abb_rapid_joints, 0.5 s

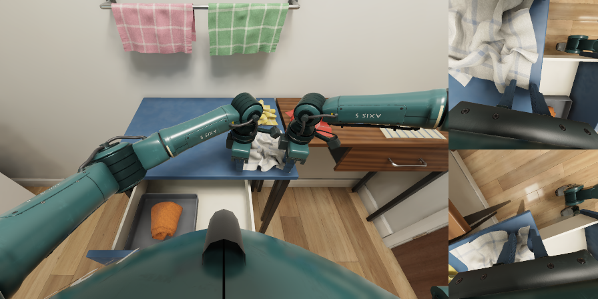R joints 93 41 -114 98 -91 67 157, 466 -199 198, 0 1 -100, -98 18 0, 29. L joints 61 -1 -69 71 -124 98 142, 472 -53 194, -1 0 -100, -98 21 1, 30. Torso joints 364. Base. Head 0 48. Camera 108 0 665, 67 0 -74, 0 -100 0
T_ROB_R: MoveAbsJ [93.0,41.5,-114.0,98.0,-90.6,67.3,156.5], vmax, fine, tool0;
T_ROB_R: g_MoveTo 28.9;
T_ROB_L: MoveAbsJ [61.3,-0.7,-69.4,70.7,-123.9,98.3,141.6], vmax, fine, tool0;
T_ROB_L: g_MoveTo 29.7;
Set_torso [364.0];
Set_base [0.0,0.0,0.0];
Set_head [-0.1,48.0];

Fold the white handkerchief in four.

T_ROB_R: MoveAbsJ [92.1,40.8,-113.9,96.5,-90.8,66.8,160.4], vmax, fine, tool0;
T_ROB_L: MoveAbsJ [61.8,-1.9,-69.6,68.1,-124.5,97.1,141.1], vmax, fine, tool0;
